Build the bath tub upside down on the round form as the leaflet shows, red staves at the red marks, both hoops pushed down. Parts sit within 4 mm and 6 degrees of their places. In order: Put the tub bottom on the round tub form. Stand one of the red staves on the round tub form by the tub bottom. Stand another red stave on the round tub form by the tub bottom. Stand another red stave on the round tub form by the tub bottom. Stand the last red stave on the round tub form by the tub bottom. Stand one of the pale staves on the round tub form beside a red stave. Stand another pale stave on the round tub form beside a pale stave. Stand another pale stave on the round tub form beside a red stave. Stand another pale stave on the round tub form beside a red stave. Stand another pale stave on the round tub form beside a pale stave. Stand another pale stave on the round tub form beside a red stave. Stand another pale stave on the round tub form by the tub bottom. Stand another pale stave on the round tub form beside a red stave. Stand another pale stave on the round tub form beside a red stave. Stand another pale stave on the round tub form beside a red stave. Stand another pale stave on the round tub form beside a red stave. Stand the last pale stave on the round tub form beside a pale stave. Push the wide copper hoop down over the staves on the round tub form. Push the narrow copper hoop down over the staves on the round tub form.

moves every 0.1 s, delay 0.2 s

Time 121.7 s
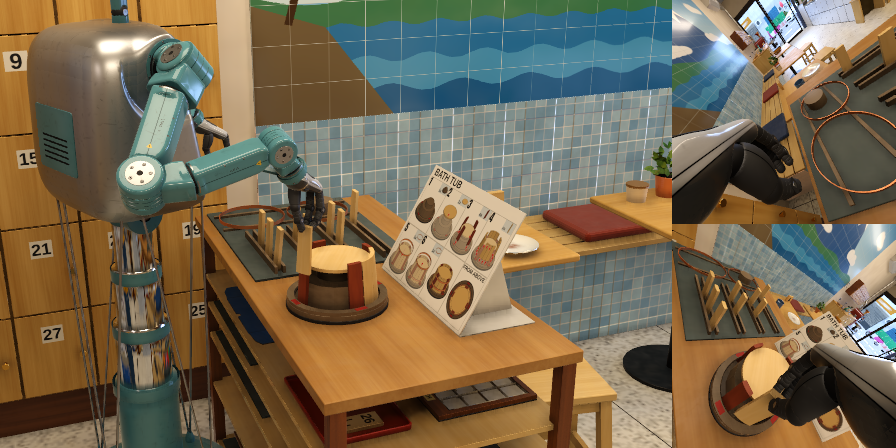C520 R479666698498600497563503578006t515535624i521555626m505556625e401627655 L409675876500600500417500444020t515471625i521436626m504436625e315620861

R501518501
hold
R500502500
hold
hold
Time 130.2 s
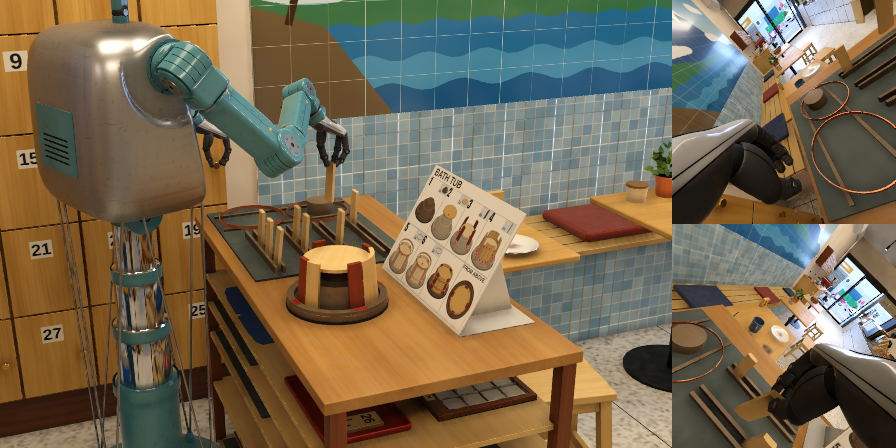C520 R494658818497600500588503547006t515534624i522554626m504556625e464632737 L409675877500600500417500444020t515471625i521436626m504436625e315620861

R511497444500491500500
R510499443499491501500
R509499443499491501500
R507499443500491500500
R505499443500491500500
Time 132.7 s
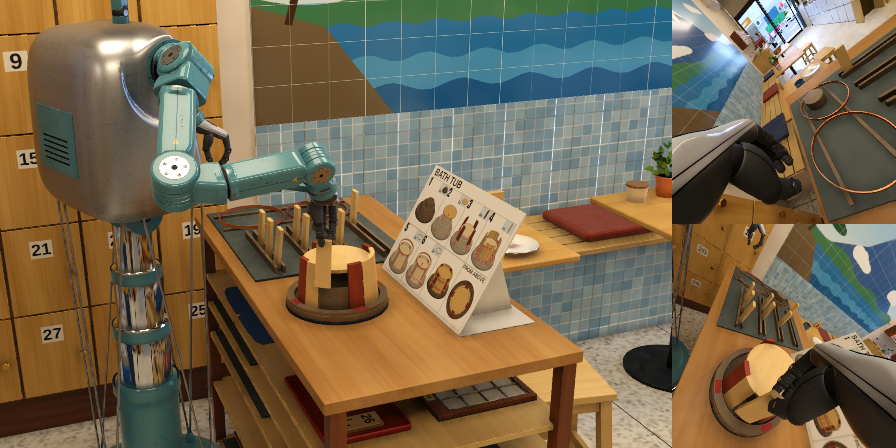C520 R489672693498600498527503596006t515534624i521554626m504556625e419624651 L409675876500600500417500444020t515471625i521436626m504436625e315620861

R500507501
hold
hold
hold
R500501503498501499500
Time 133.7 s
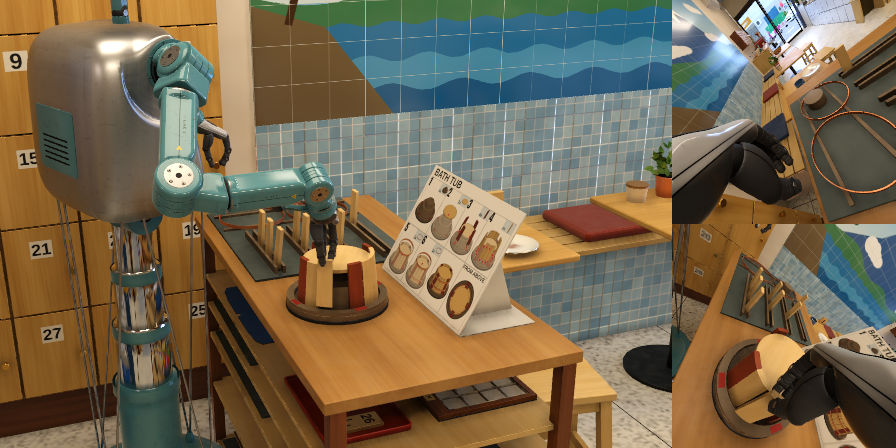C520 R489682697501600493528506596006t515534624i521554626m504556625e418627653 L409675876500600500417500444020t515471625i521436626m504436625e315620861

R501507503501500499500
R500507501502500499500
R499505500
R500503500501500500500
hold
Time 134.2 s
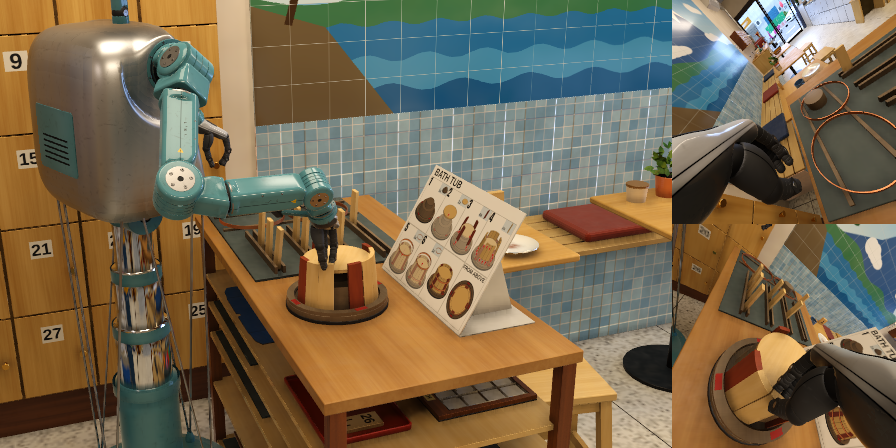C520 R490686699503600494528505596006t515534624i521554626m505556625e418629655 L409675876500600500417500444020t515471625i521436626m504436625e315620861

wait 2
Rt500508498i500494498m500498499
Rt501500500i500499500m500499500
Rt500499500i500501500m500501500
Rt500499500i500501500m500502500
Rt500498500i500502500m500503500
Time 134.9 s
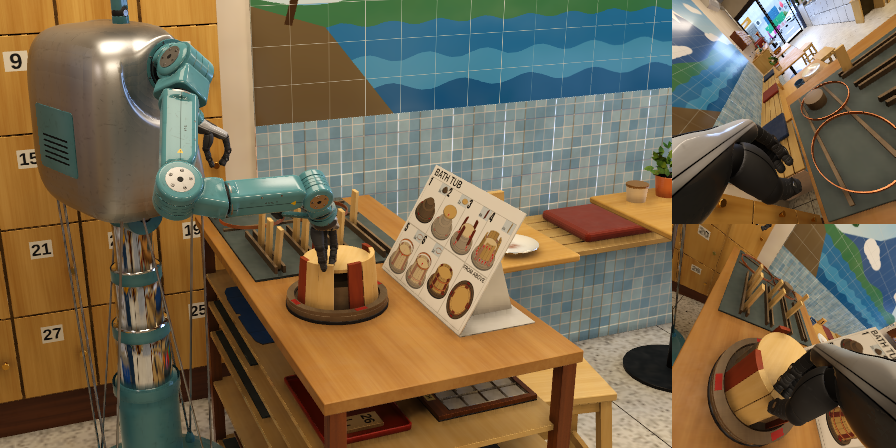C520 R490686699503600495528504596008t515533625i521555626m505556626e418629655 L409675876500600500417500444020t515471625i521436626m504436625e315620861

Rt500498500i500503500m500503500
Rt500494499i500511499m500506499
Rt500497500i499511499m500505500
Rt500499500
Rt500502500i500501500
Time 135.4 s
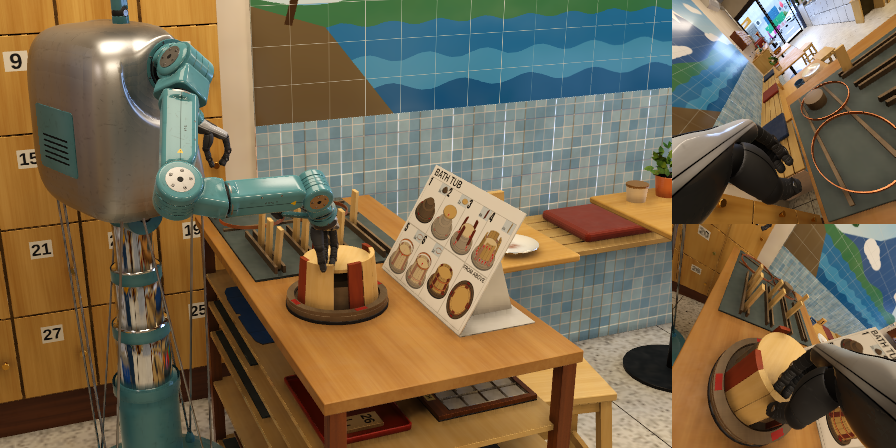C520 R490686699503600495528504596019t515528624i521562626m505562625e418629655 L409675876500600500417500444020t515471625i521436626m504436625e315620861

Ri501498500m499501500
Rt500501500
hold
Ri500499500
hold
R500494500t500495500i500504500m500505500
R500485500
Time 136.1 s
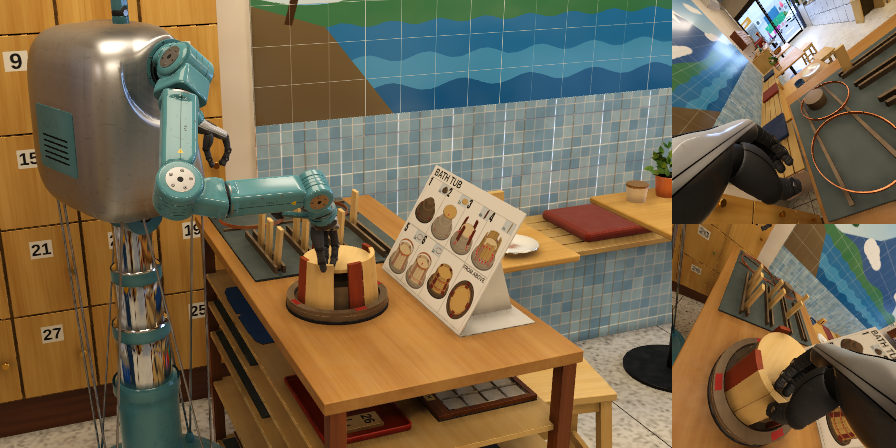C520 R490686699503600495528504596020t515529624i521565625m504564625e418629655 L409675876500600500417500444020t515471625i521436626m504436625e315620861

R504478508500503500500
R512477522500507500500
R520482536501511501500
R525491544501512501500
R528497548500512500500
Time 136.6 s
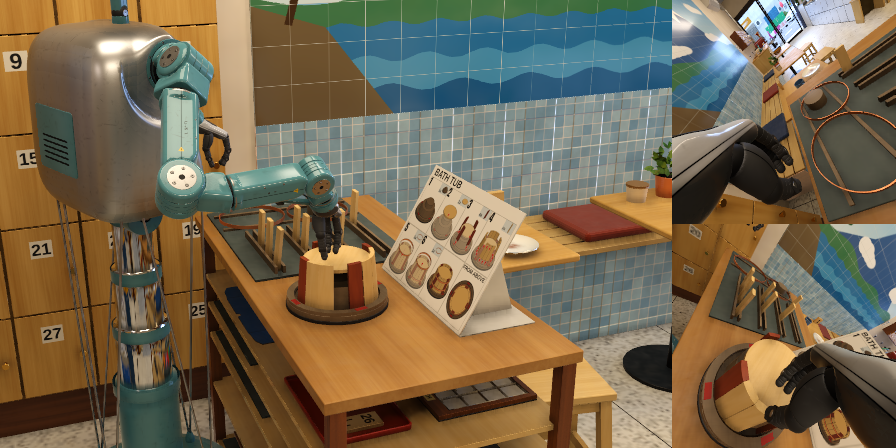C520 R492678703503600495532504595029t515524624i522569625m504569625e421628654 L408675876500600500417500444020t515471625i521436626m504436625e315620861

R528499549500512500500e534517529
R527500550501513500500
R526500550501513500500
R522500551501512500500
R517500553501512500500
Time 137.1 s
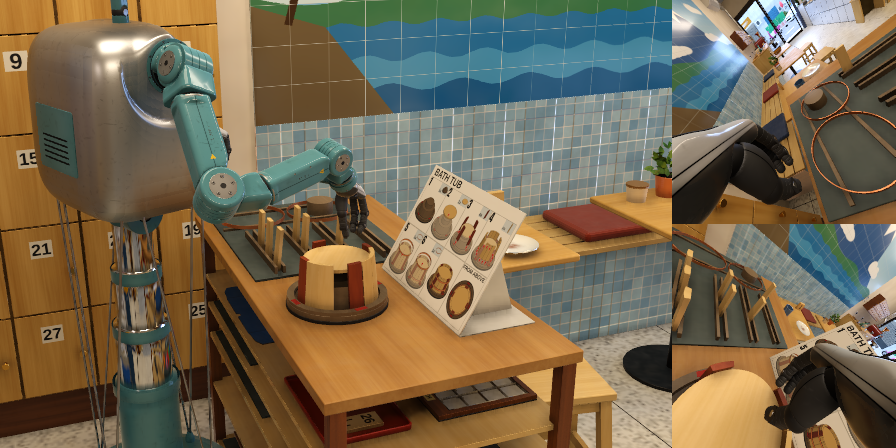C520 R506676728500600495553504585030t515524624i522569625m504569625e438636667 L409675876500600500417500444020t515471625i521436626m504436625e315620861

R509500555501512500500
R500500556501512500500e507518549
R490500554501512499500
R480500551501513500500
R471500547501513500500
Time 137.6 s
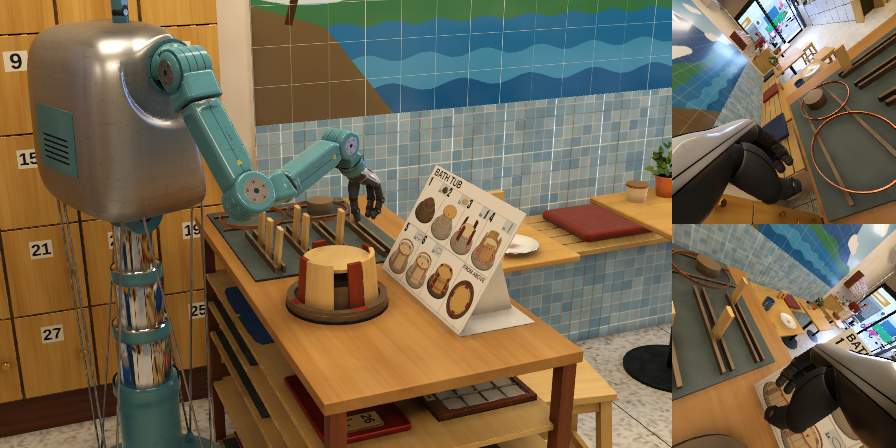C520 R513676756498600496570504571030t515524624i522569625m504569625e449644690 L409675876500600500417500444020t515471625i521436626m504436625e315620861

R465500543500512500500
R460500538500512500500
R456500535501512500500e482506522
R454502532501512500500e493502513
R455504530500512500500e500499512
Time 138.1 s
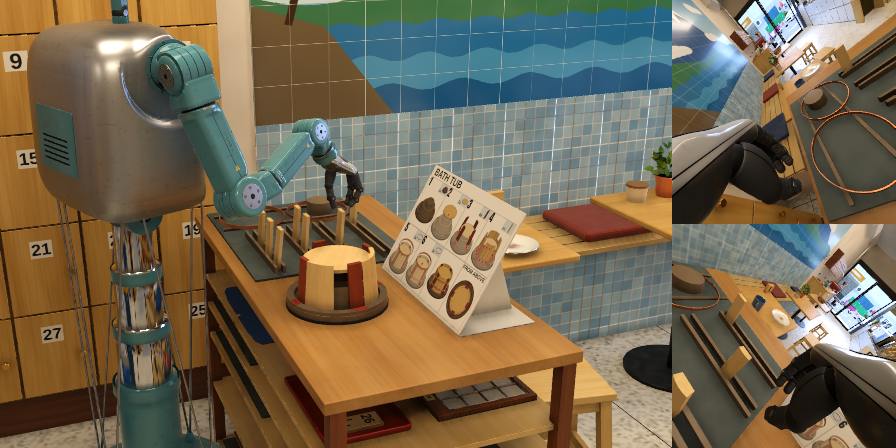C520 R500676778497600497584504555030t515524624i522569625m504569626e441651711 L409675876500600500417500444020t515471625i521436626m504436625e315620861

R463510524500510500500e503499511
R477518515500507500500e504499504
R490519507501504501500e503499499
R497511502e501499498
R499504500
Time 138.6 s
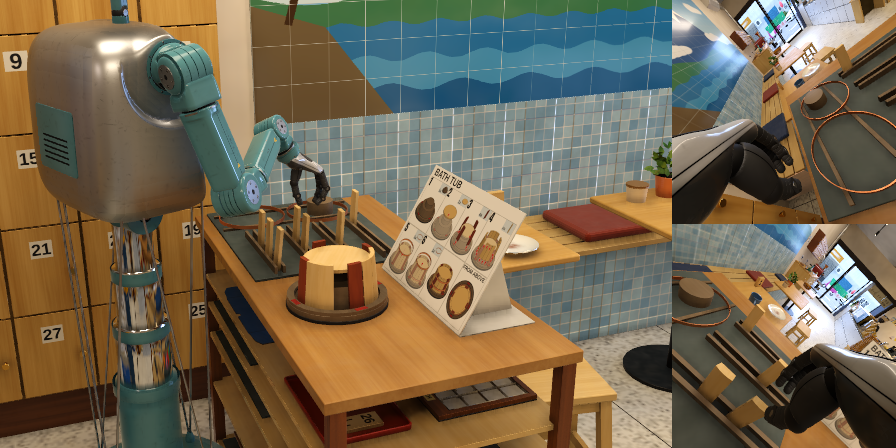C520 R477680794498600498593503536030t515524624i522569625m504569625e440651717 L409675876500600500417500444020t515471625i521436626m504436625e315620861

R500501500500500500500
hold
R500500500
hold
R500503500t500506500i500495500m500495500
R500509500
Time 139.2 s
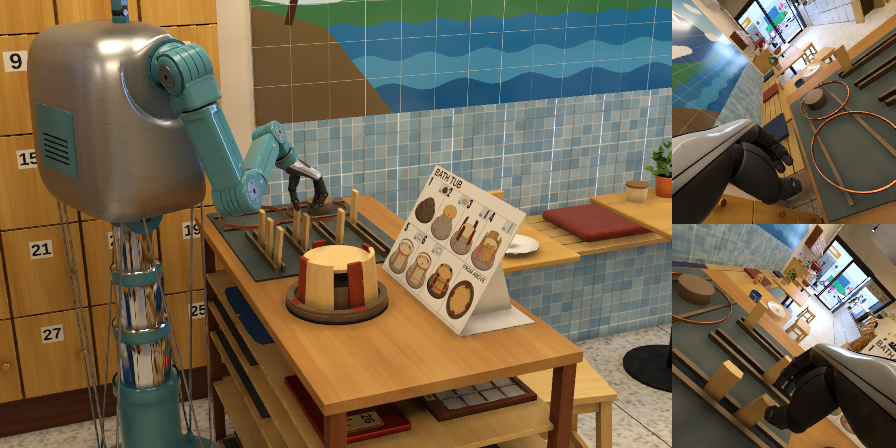C520 R477683795497600499594503534030t515524624i522569625m504569625e440651716 L409675876500600500417500444020t515471625i521436626m504436625e315620861

R500513499499499500500t500506500i500495500m500494500
R500514499t500505500i500495500m500494500
R500510500t500504500i500495500m500494500
R500505500t500504500i500495500m500494500
Rt500505500i500495500m500494500
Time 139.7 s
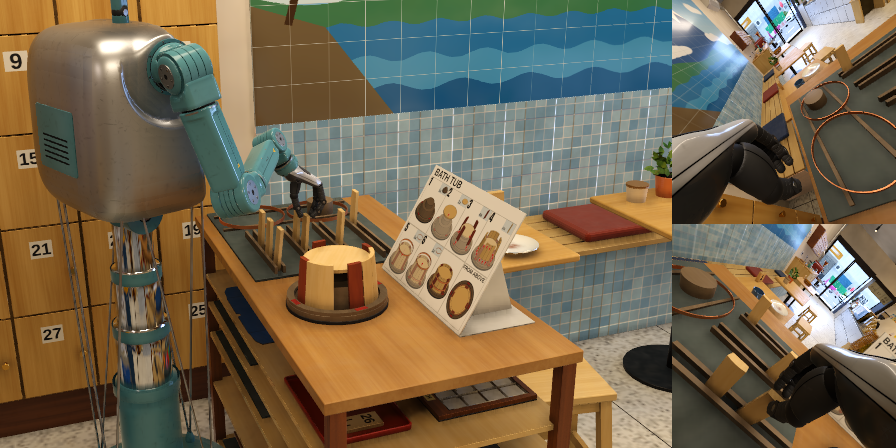C520 R477689794497600498594503535015t515532625i522562625m504561626e440651716 L409675876500600500417500444020t515471625i521436626m504436625e315620861

Rt500505500i500495500m500494500
Rt500501499i500498499m500498499
Rt500507497i499496498m501498498
Rt501513495i499494497m501496497
R500495500t501516495i499492497m501495498
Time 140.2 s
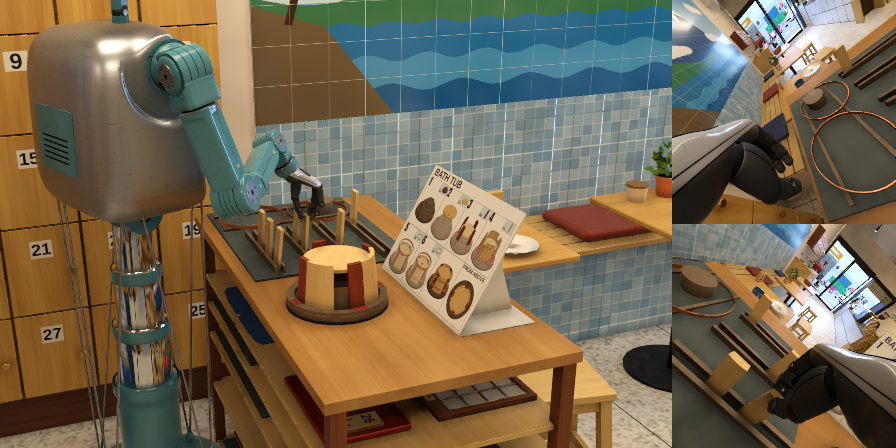C520 R477689794497600498594503535008t515534625i522557625m504556626e439651715 L409675876500600500417500444020t515471625i521436626m504436625e315620861

R500485500
R500471501500498500500i499491497
R500458501500494500500m500494497
R501449500500490500500e520492506
R501445500500487501500e524490508
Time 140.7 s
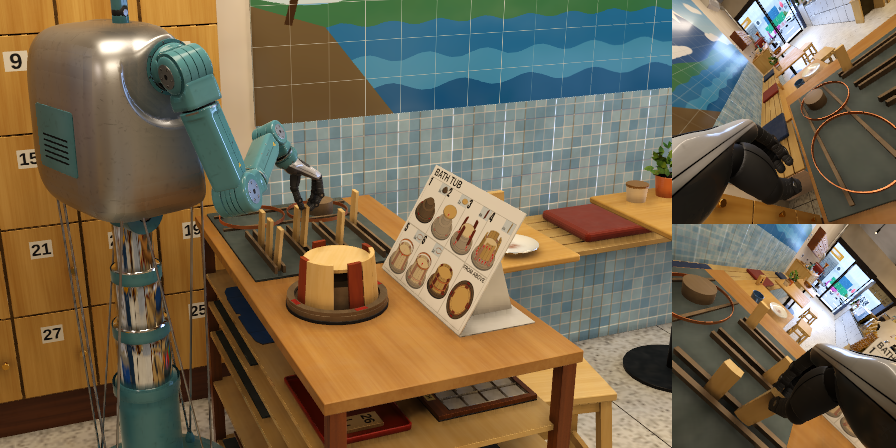C520 R477681795497600499593503537006t516536624i521557625m505557626e440651716 L409675876500600500417500444020t515471625i521436626m504436625e315620861

R506449494500487501500e525489505
R515455485499486500500
R525468474499486500500
R533483465500486500500
R536494460500487500500
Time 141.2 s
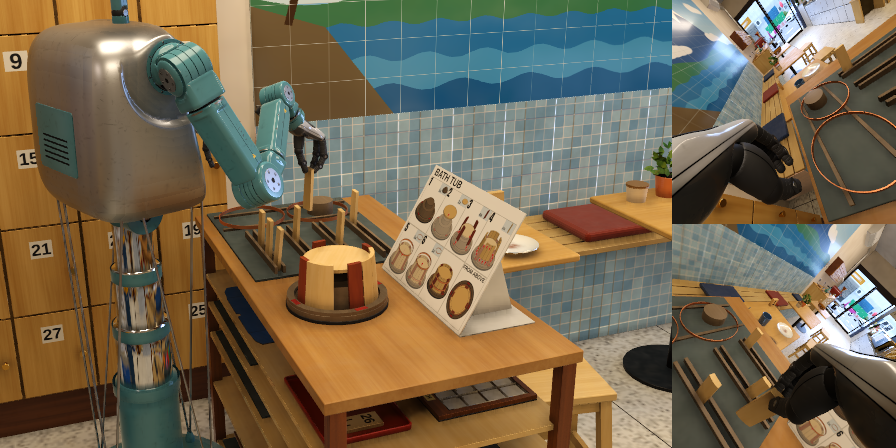C520 R481655791498600498581503558006t516536624i521557625m504556625e452646718 L409675876500600500417500444020t515471625i521436626m504436625e315620861

R536498458500487500500
R534499456500487501500
R531498454500487501500
R527498452500487500500
R522498449500487500500
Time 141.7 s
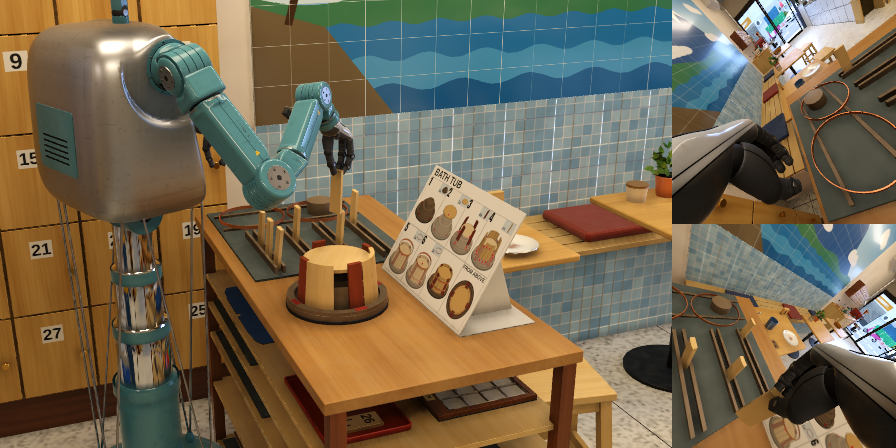C520 R499652768497600497565504576006t516536624i521557625m504556625e460639696 L409675876500600500417500444020t515471625i521436626m504436625e315620861

R516498448500486500500
R511499447500486500500e487487465
R506500446499487500500e483490470
R501500445499487500500e480492473
R496499445499486500500
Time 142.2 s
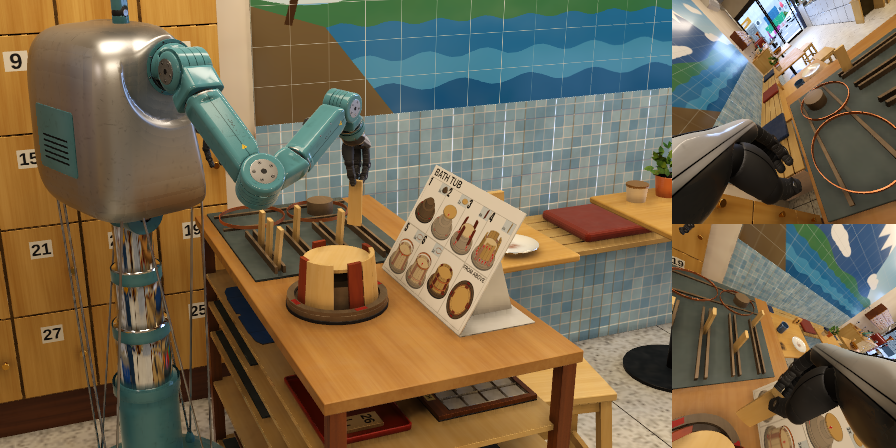C520 R509651741498600497544503590006t516536624i521557625m504556625e457631674 L409675876500600500417500444020t515471625i521436626m504436625e315620861

R491500445499486501500
R488501446499487501500
R486501446499487501500
R485502446499486500500
R485505447499486501500
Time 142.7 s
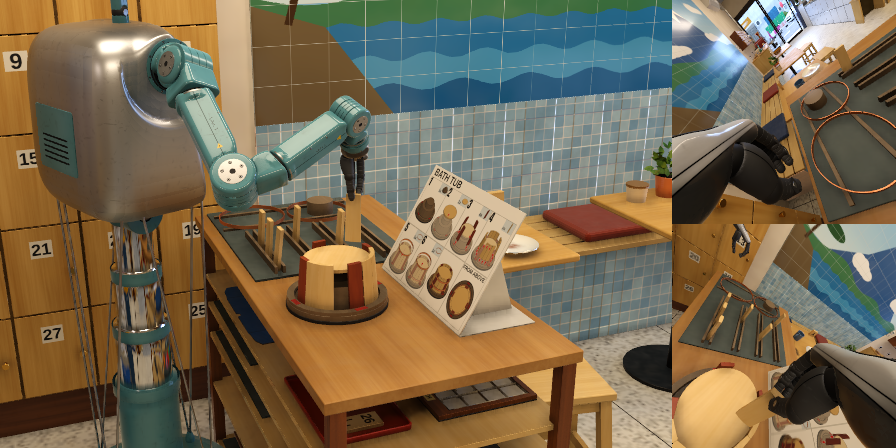C520 R505650712500600497521503598006t516536624i521557625m504556625e446627661 L409675876500600500417500444020t515471625i521436626m504436625e315620861

R487517458499486501500
R492536477499486501500
R496550493499488501500
R498554502499491501500
R498548504499494500500
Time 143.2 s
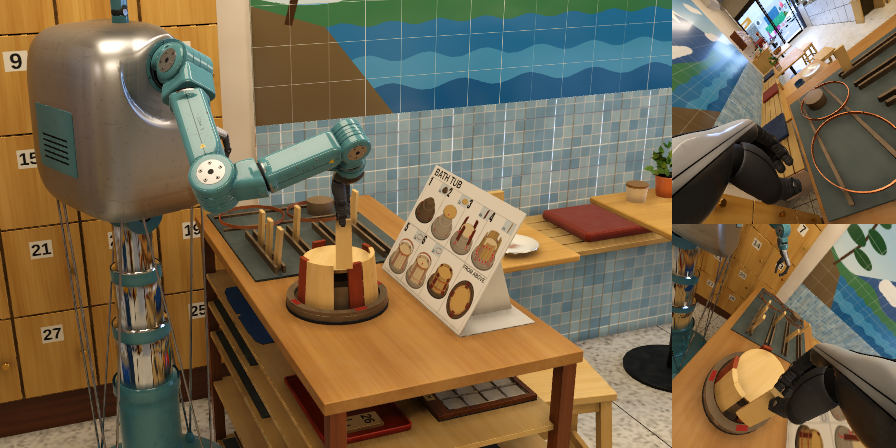C520 R499660692500600497495503600006t516536624i521557625m504556625e437626656 L408675876500600500417500444020t515471625i521436626m504436625e315620861

R498538504
R499524503
R500511502
R500503501500500500500
hold
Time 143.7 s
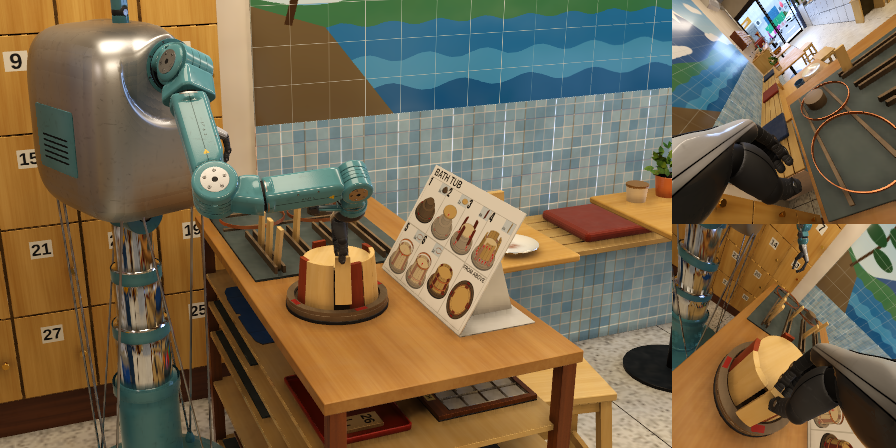C520 R499680693500600496488504599006t516536624i521557625m504556625e436631660 L409675876500600500417500444020t515471625i521436626m504436625e315620861

hold
R500500500
hold
R499501501500498500500
R498503503501496500500
R498504505501496500500
R498505506500497500500
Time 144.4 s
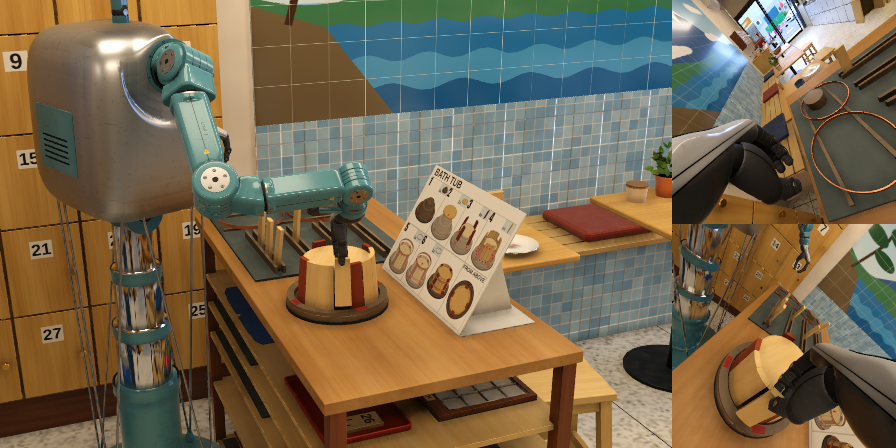C520 R498681694500600497486503599006t516536624i521557625m504556625e436631660 L409675876500600500417500444020t515471625i521436626m504436625e315620861

R498506506
R499506506
R500507504
R500508502
R500507501
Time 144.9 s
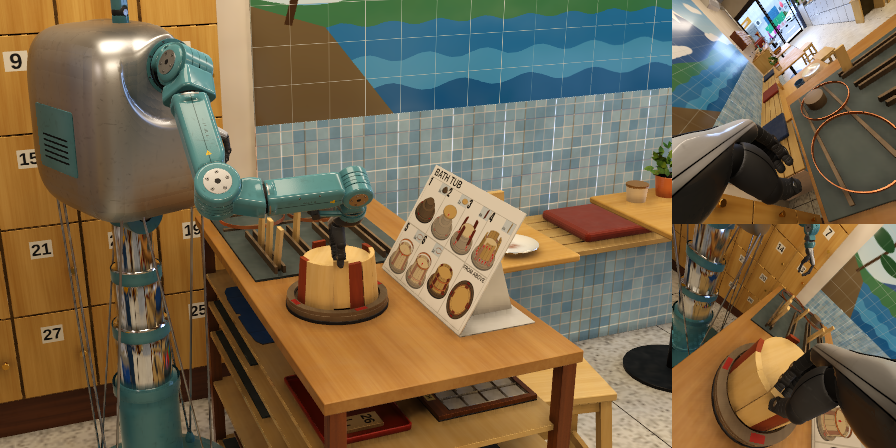C520 R498684697501600497482503598006t516536624i521557625m504556625e437632661 L409675876500600500417500444020t515471625i521436626m504436625e315620861

hold
R500501500
Rt500514495i500491497m500495498
hold
hold
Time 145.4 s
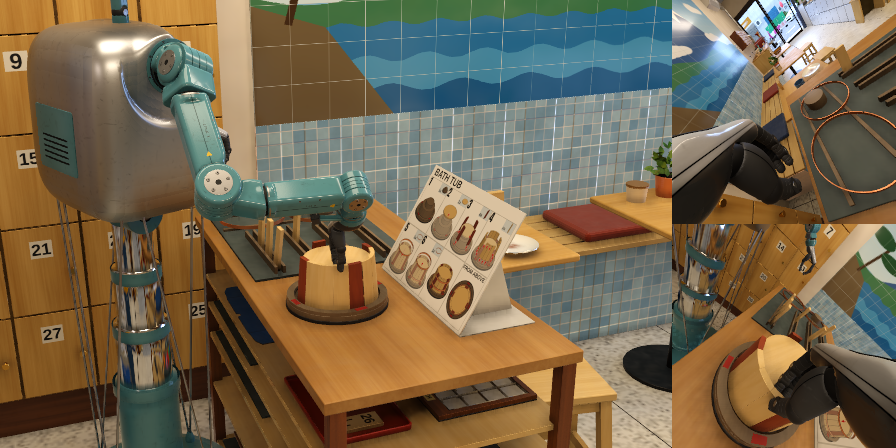C520 R498686697500600497482503598006t516536624i521557625m504556625e437633662 L409675876500600500417500444020t515471625i521436626m504436625e315620861

Rt500507498i500496499m500497499
Rt501500500i499500500m500499500
Rt500499500i499501500m500501500
Rt500499500i500502500m500502500
Rt500498500i500502500m500503500
Rt500498500i500503500
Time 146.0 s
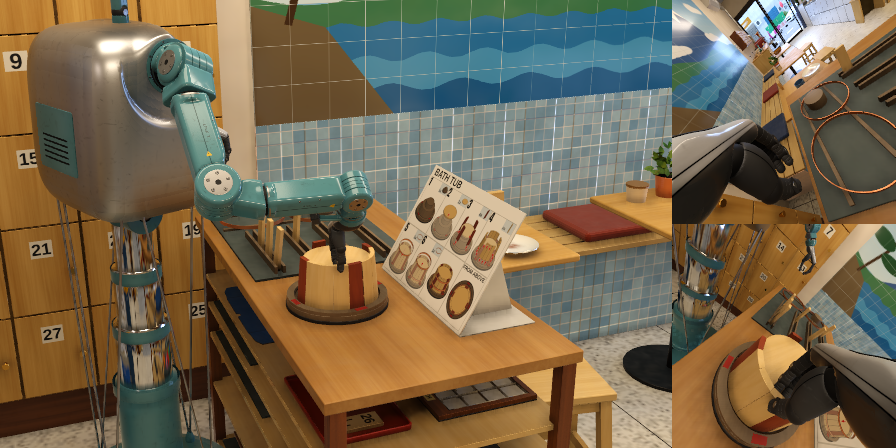C520 R498686697500600497483503598009t516534625i520558626m504557626e437633662 L409675876500600500417500444020t515471625i521436626m504436625e315620861

Rt500495500i500505500m500506500
Rt500497500
Rm500503499
hold
hold
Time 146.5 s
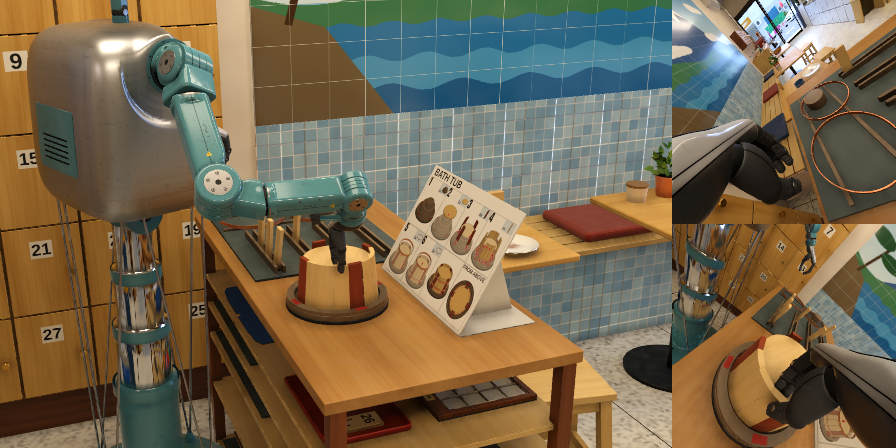C520 R498686697500600497483503598019t515530625i521564626m504564626e437633662 L409675876500600500417500444020t515471625i521436626m504436625e315620861

hold
R500491500
R500479501500501500500
R499466506500506500500
R498459514501511500500
R496463529501514500500
R495471542501516501500e498510509
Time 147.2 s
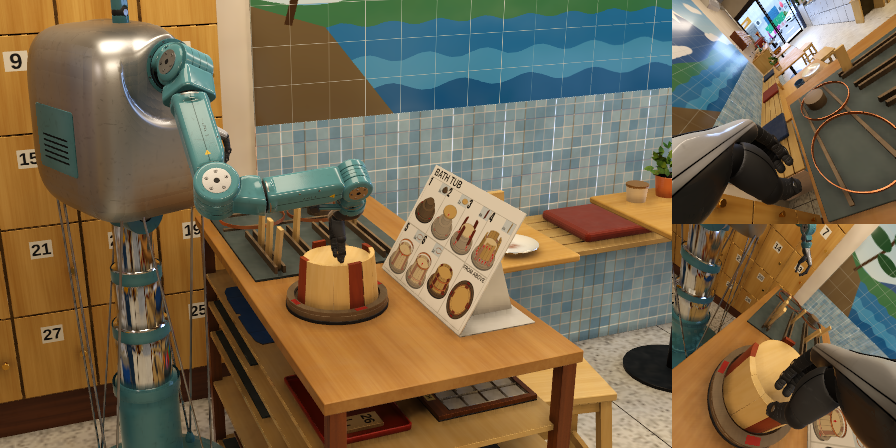C520 R498678698501600497486503599019t515530625i521564626m504564625e436631660 L409675876500600500417500444020t515471625i521436626m504436625e315620861

R495477549501516501500e501513514
R496479550501516500500
R495482551501516500500
R494484552502516500500
R494486553502516500500
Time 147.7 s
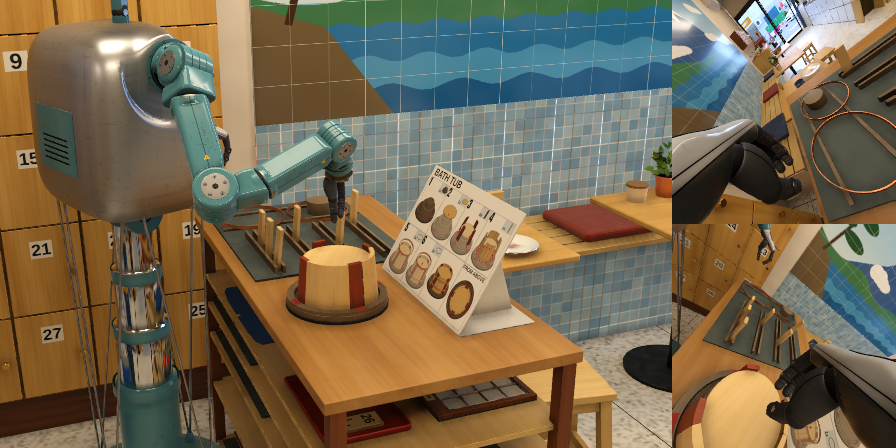C520 R495662719500600497514503599019t515530625i521564626m504564625e436635665 L409675876500600500417500444020t515471625i521436626m504436625e315620861

R494488553501516500500e515513528
R494490553501516500500e516514534
R494492553501516500500e516514539
R495494550501515499500e514513541
R495496546501514499500
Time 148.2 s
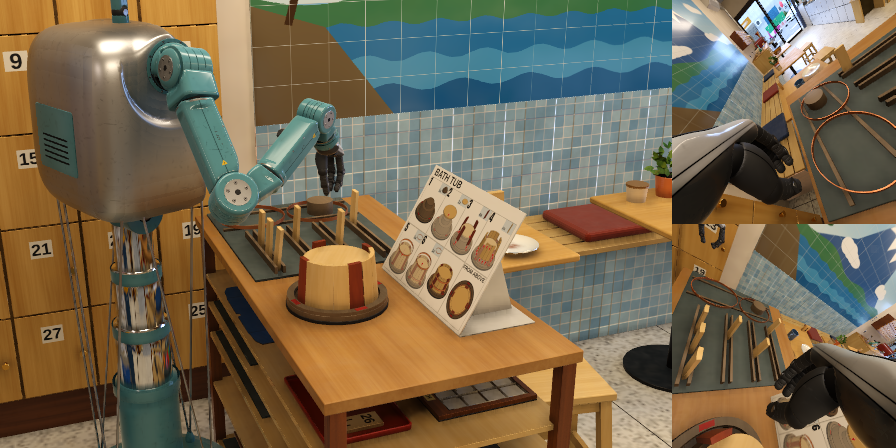C520 R492655747499600499542501591019t515530625i521564626m504564625e444641678 L409675876500600500417500444020t515471625i521436626m504436625e315620861

R496497539501512500500
R497499530501509500500
R498500516
R499500505
R500500500501500500500
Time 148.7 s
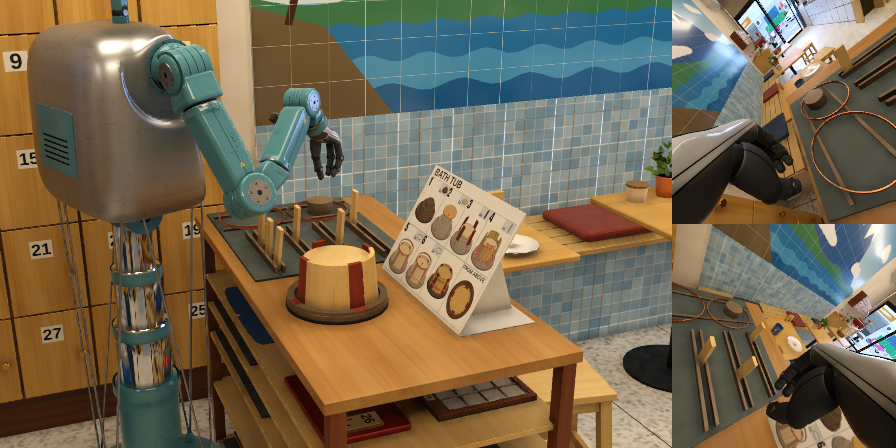C520 R490653769500600500561500579019t515530625i521564626m504564625e449646698 L409675876500600500417500444020t515471625i521436626m504436625e315620861

hold
B500499499
B499496490
B497489473
B494481456
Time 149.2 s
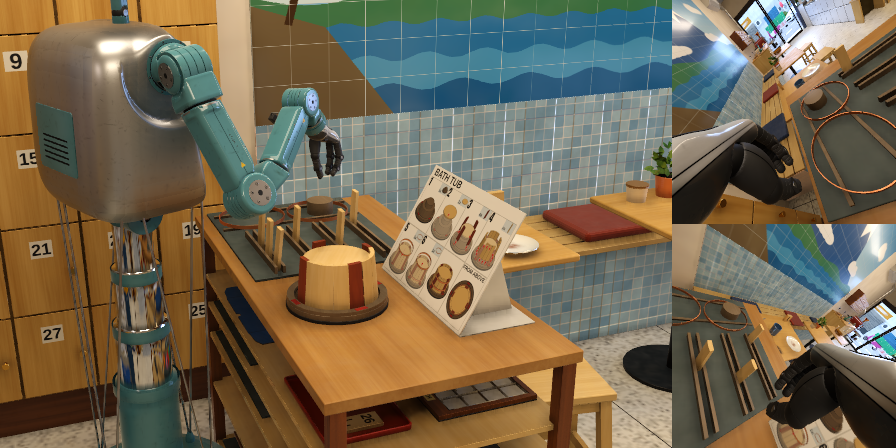C520 R490653771500600501563500577019t515530625i521564626m504564625e449647699 L409675876500600500417500444020t515471625i521436626m504436625e316620861

B492475445
B492474440
B492476443
B494480454
B496487469
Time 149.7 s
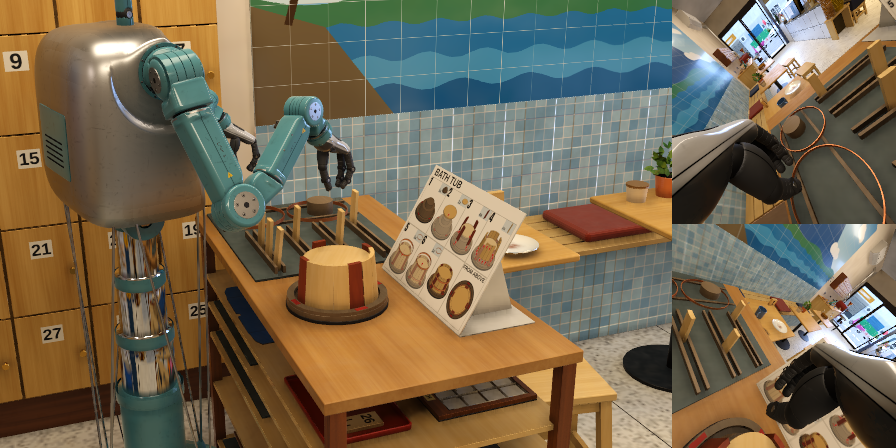C520 R496654740500600501575500566019t515530625i521564626m504564625e443647676 L434675858500600500409500458020t515471625i521436626m504436625e339620859

B498494486
B500495488
B500489475
B499481457
B499475445
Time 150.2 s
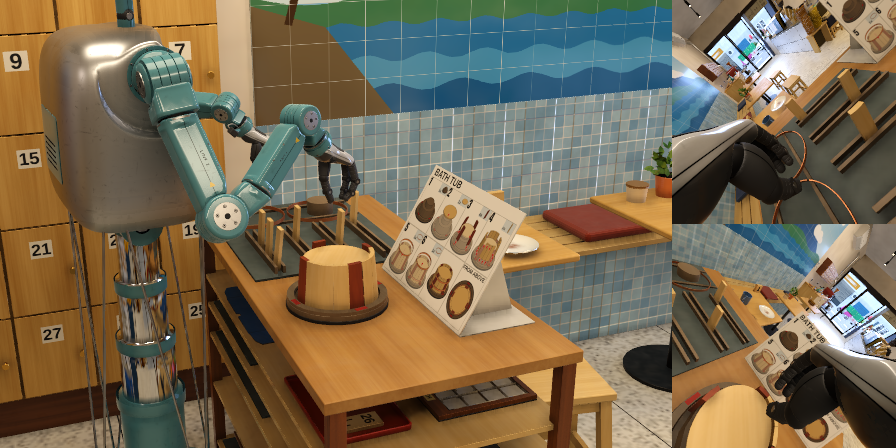C520 R497653720500600501582499557019t515530625i521564626m504564625e438647662 L448675844500600500405500469020t515471625i521436626m504436625e355620855

B499473441
B499475445
B499480456
B499488473
B500495488
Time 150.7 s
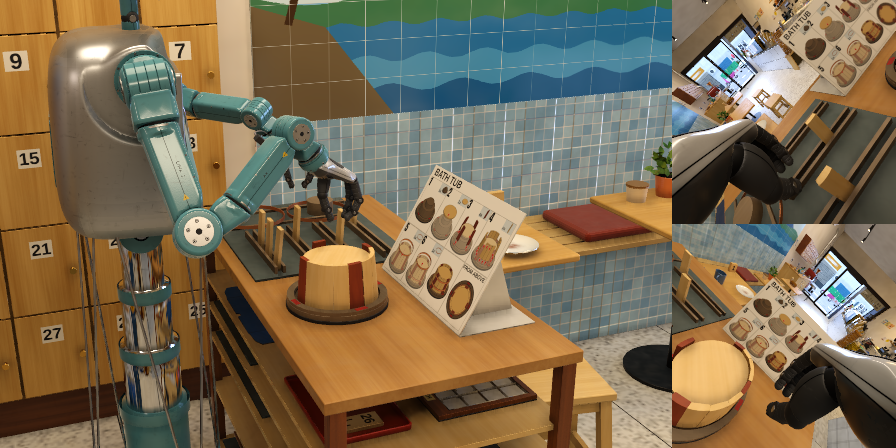C520 R497654685500600501592500540019t515530625i521564626m504564625e427647640 L473675816500600500401500488020t515471625i521436626m504436625e383620846

B502494487
B504487471
B505479454
B506474443
B506473441
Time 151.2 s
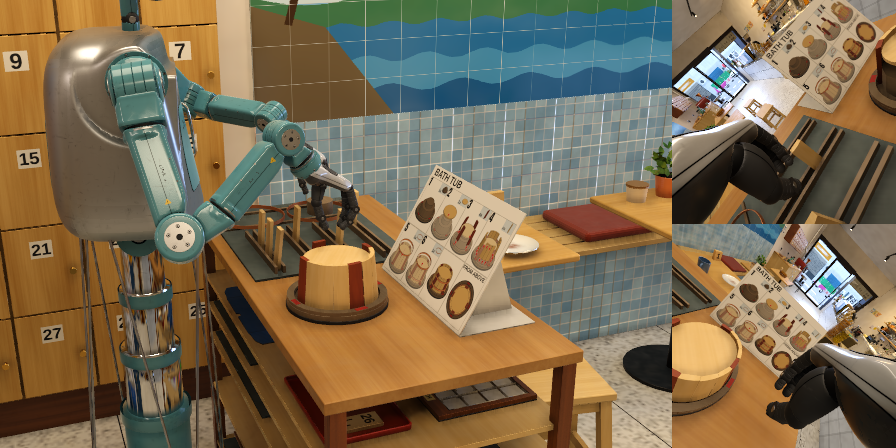C520 R494653673500600500595500533019t515530625i521564626m504564625e421647630 L481675805500600500400500496020t515471625i521436626m504436625e397620839

B505475446
B504481457
B503488474
hold
hold
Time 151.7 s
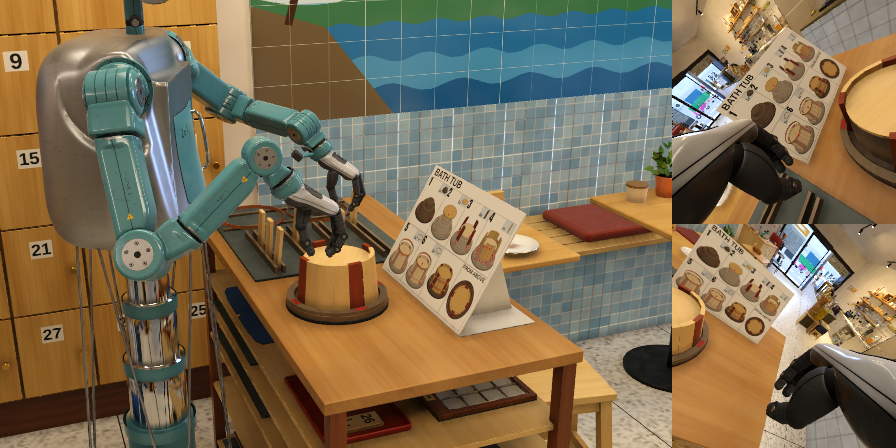C520 R487654634500600501599500511019t515530625i521564626m504564625e407647612 L503675766500600500402500518020t515471625i521436626m504436625e426620821

hold
hold
hold
hold
hold
